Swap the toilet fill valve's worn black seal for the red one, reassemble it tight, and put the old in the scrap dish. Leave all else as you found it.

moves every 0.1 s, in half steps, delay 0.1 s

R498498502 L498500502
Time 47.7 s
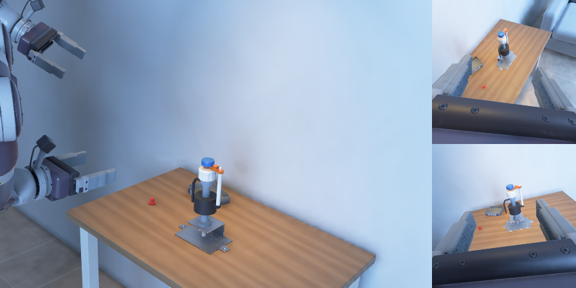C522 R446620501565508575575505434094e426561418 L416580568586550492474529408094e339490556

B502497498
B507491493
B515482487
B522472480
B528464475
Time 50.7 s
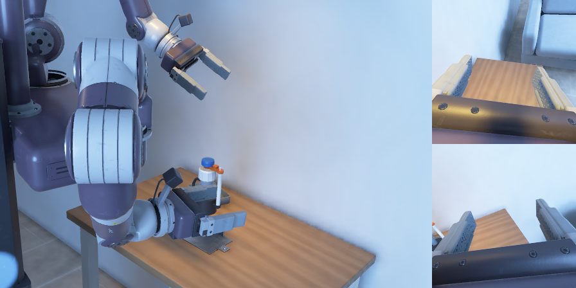C522 R517620465585508553553505415094e473561392 L509580538580550466448529420094e431490550

E625520
E645523
E658525
E662526
E656525
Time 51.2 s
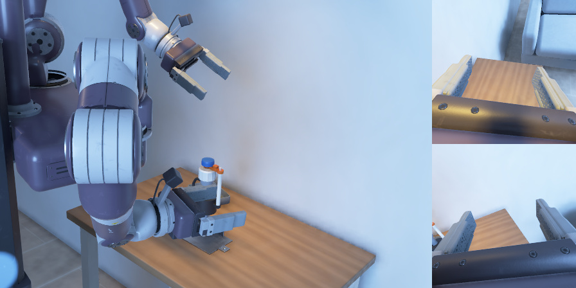C522 R517620465585508553553505415094e473561392 L509580539580550466448529420094e431490550

E641522
E617518
E587514
E553508
hold
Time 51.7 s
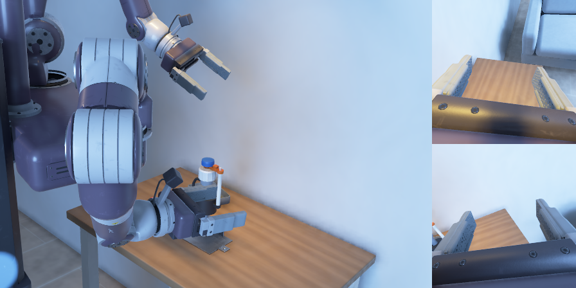C522 R517620466585508553553505415094e473561392 L509580539580550466448529420094e431490550

hold
hold
hold
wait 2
R506520490490504506460 L497518511498498504464
R514542476480508514460 L499540522496494509500
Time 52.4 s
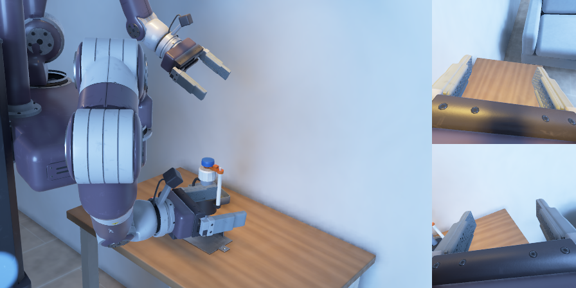C522 R517620465585508552552505415094e474561392 L509580539580550466448529420089e432491551

R518564464469512523460 L499564533495490515500
R517578453461512528486 L496580541493488520500
R510588446452510533500 L495590547493486523500
R501588442448508535500 L493594548493486523500
R490584439448504537500 L492594546494486522500
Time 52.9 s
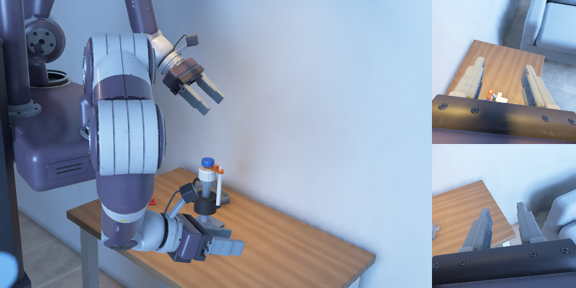C522 R521642452581547534546484413040e483557395 L508602549573562471453515413058e445501559

R482580437449500539500 L492594546494486522500
R474570439450494541500 L493588543493486520500
R468564442449488544500 L494582541493488520500
R462554446450482545500 L496564533496490516500
R457544454456478547500 L497542523497492511500
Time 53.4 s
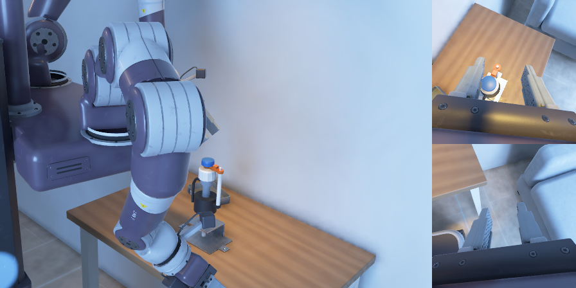C522 R515660437558580511559467427040e495551401 L507623559564572474461502408058e456515568

R453532463461472548500 L495520512
R453522474469466550500 L496506505501498502500
R456512496480462553500
R461500520490462554500
R470488548503466549500
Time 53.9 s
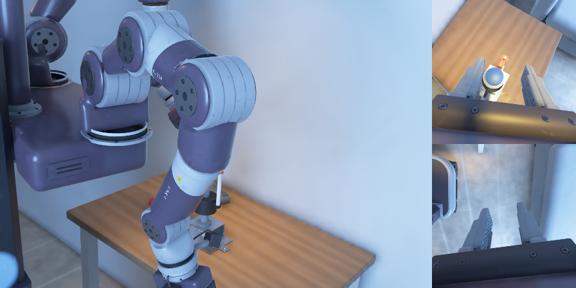C522 R503666431517599498589484457040e512544414 L507628561562574476463500407058e457517569

R478478566514472543500
R470472575520480542500
R461468576522486542500
R459468561519492537500
R462468546514494531500
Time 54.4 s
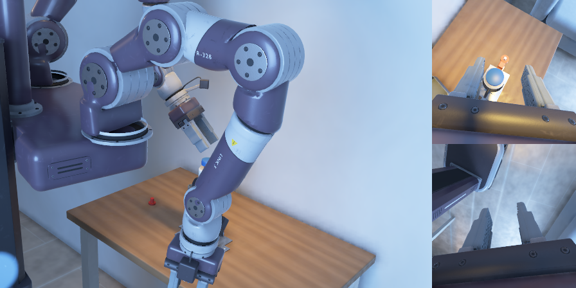C522 R496660448478597512594524477040e525537432 L507628561562574476463500407058e457517569

R464468537512496528500
R476460551511492526500
R493448571509484527500
R508446590512480521500
R517456601519484510500
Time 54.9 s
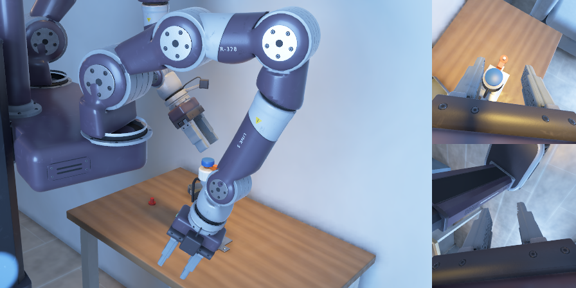C522 R491649462453587516587549488040e534530452 L507627561562574476463500407058e457517569

R526464608527492498500
R529470606532496491500
R534474603533500485500e487478556
R541478601533504481500e489482548
R547478600532506479500
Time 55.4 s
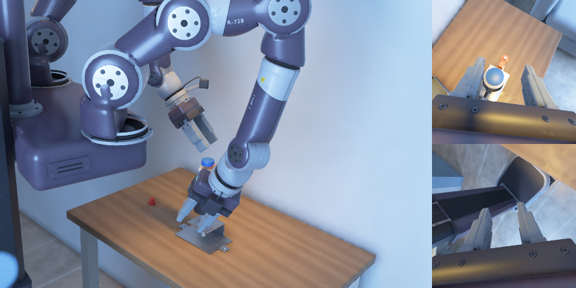C522 R499641490457584533589544504040e531523472 L507627561562574476463500407058e457517569

R549476599532506475500
R550472594531508473500
R554472589530508471500
R556470581526510469500
R556470572523510468500
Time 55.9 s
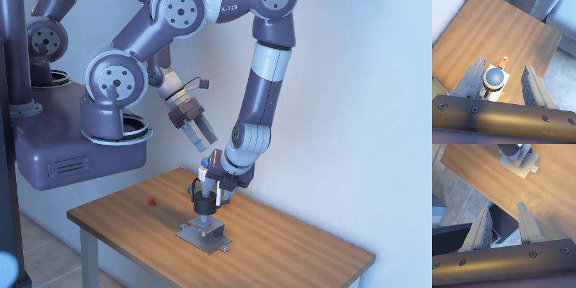C522 R515635517482579558598517507040e525519482 L507628561562574476463500407058e457517569

R548472558519510473500
R537478543515508478500
R522486526508506486500
R508492509
hold
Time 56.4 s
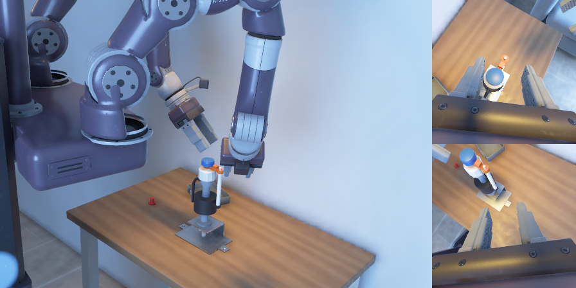C522 R524630527498575566600501502040e521517486 L507628561562574475463500407058e457517569

R499498498502500499500
hold
hold
hold
hold
R493498500 L496496500
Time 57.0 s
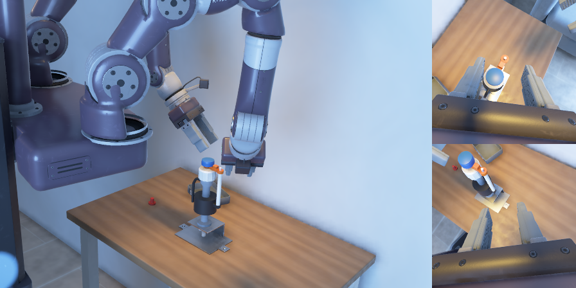C522 R524630527499574567600500502040e521517486 L507628561562574475463500407058e457517569

hold
hold
hold
L505512504
L510528508
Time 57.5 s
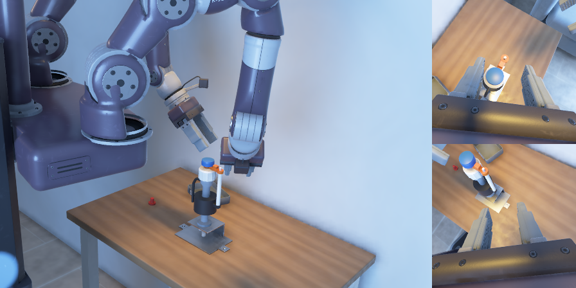C522 R523630527499574567600500502040e521517486 L507629562562574475463500407058e457518570

L508540509
L505544509
L500542504
L498532501
L497516499
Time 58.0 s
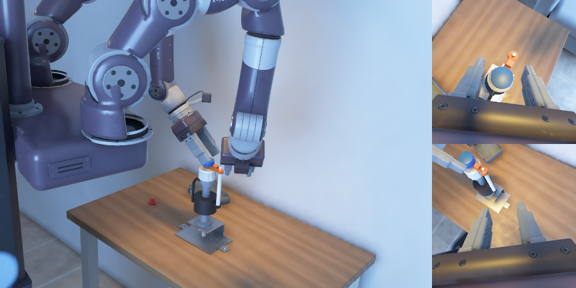C522 R523630527499574567600500502040e521517486 L509640563562574475463500407058e462528573

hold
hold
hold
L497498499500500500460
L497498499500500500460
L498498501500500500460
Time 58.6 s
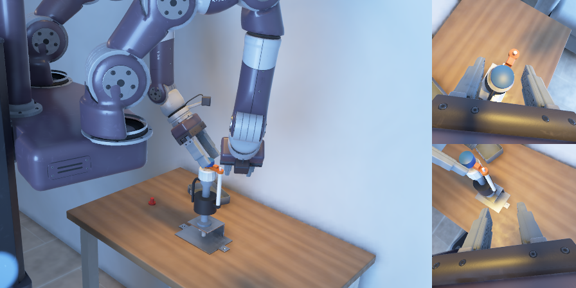C522 R523630527499574567600500502040e521517486 L509640563562574475463500407043e462529573

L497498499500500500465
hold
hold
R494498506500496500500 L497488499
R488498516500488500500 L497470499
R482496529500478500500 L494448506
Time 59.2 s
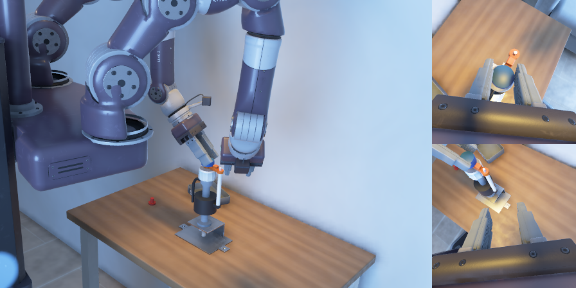C522 R522630530495574566600500508040e521517488 L509636564562574476463500407035e461527572

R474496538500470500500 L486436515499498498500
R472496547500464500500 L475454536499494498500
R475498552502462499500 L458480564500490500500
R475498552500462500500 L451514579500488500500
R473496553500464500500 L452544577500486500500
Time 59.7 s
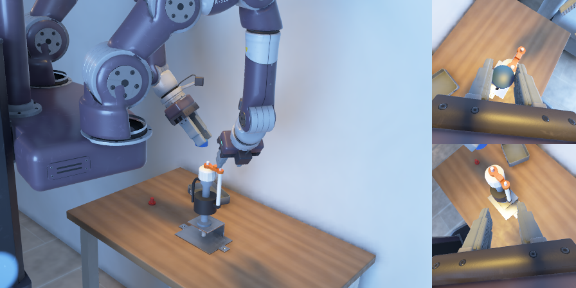C522 R516630541475574562593500537040e519518498 L501630576564574479469500405035e452520580

R472496551500462500500 L458570566500484500500
R473496548502462499500 L465586551500484500500
R475496545502462499500 L474598538501484502500e506594545
R477496544501464502500e496508525 L481602527503484501500e509600534
R480498537501470502500e493516536 L484606521503484501500
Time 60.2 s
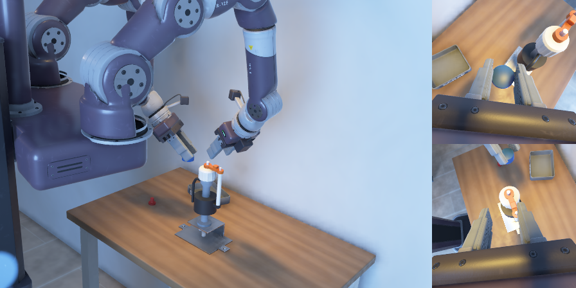C522 R509629555455574550575500566040e516521509 L493653589566574487482499402034e451542593

R484498528500478500500 L487606514501486502500
R488498516500486500500 L489606513501486502500
L488608512503486501500
L490604511502486499500
R499498498502500499500 L491600508502488499500
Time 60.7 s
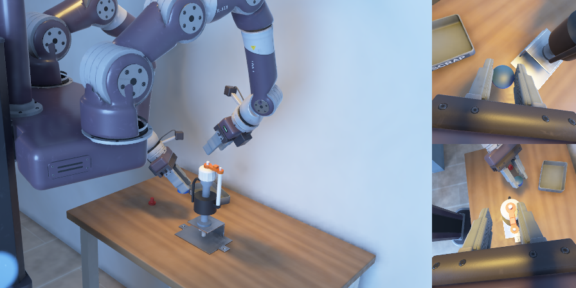C522 R507629559450574544567501575040e515523513 L491682593567574495494499400034e451570595

L491588505503492501500
R499498498 L494572501
L497552499501498502500
L499534498
L499518498
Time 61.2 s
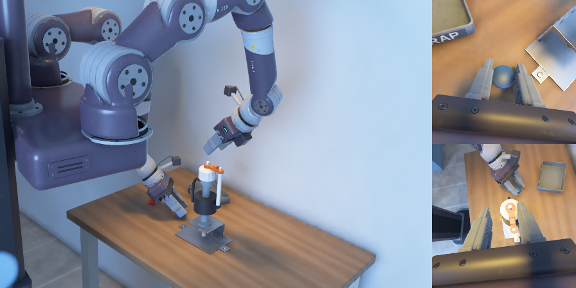C522 R507629559450574545567500575040e515522513 L490699594567574498498500400034e448587593

hold
L498506497
hold
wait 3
R502498499
hold
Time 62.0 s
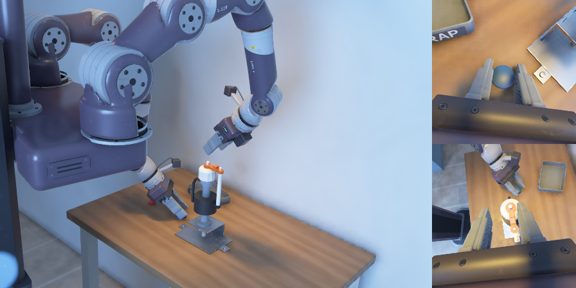C522 R507629559450574545566500575040e515523513 L490699594568574498498500400034e448587593

R500498500
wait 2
R500514507 L498504497500500500524
R499530514500498500500 L498500497
R499542514
R500546512500498500500 L500496500
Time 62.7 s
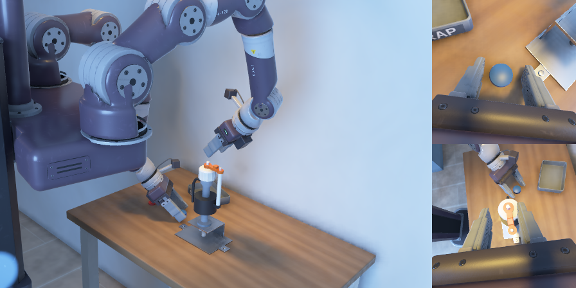C522 R508635562449574544566500575040e516528516 L490699594568574498498500400058e448588593

R499544503 L499480498
R499534498 L498462497
R498516497 L498448497
R498504497 L499440498
L500446500500500500500
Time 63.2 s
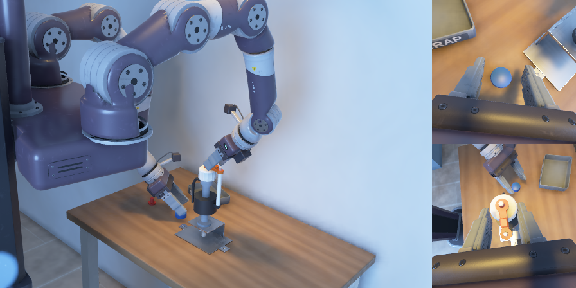C522 R508643562449574544565500576040e518535518 L490691594567574498498500400058e449577594

L500462500
L502478499
hold
hold
R499498498
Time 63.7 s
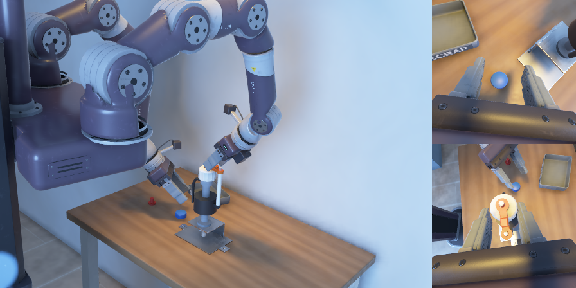C522 R508643562449574544565500576040e518535518 L490684594567574498498500400058e450572595

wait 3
R498498497
hold
L500498496
hold
L499498498
R499500498500500500460
hold
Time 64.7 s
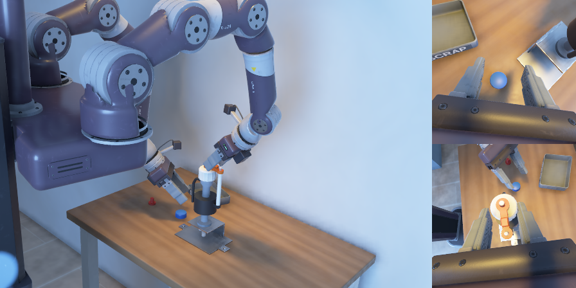C522 R508643562449574544565500576039e518535518 L490684594567574498498500400058e450572594

R499498498
hold
R499486498
R499468498
R508452493500502500500
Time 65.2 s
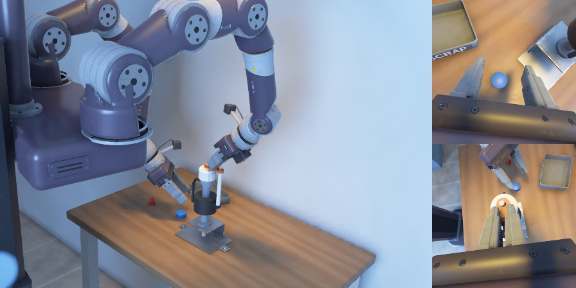C522 R507641562449574544565500576011e517532517 L490684594567574498498500400058e450572594

R521444488500506500500
R543458479500516500500
R570492469500526500500
R580532467501534502500
R570566473500538500500
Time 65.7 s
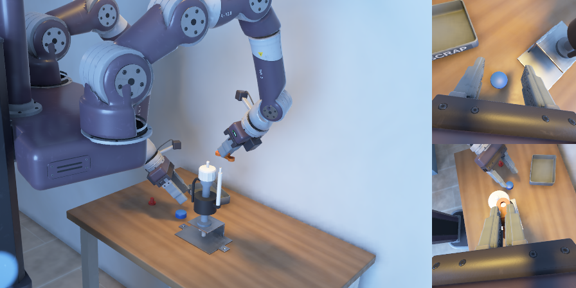C522 R519633558456574551576500565011e522529508 L490684594567574498498500400058e450572594

R552590481502540499500
R539604487501540497500
R527610491501538497500
R521614492499538498500
R519614493499536498500
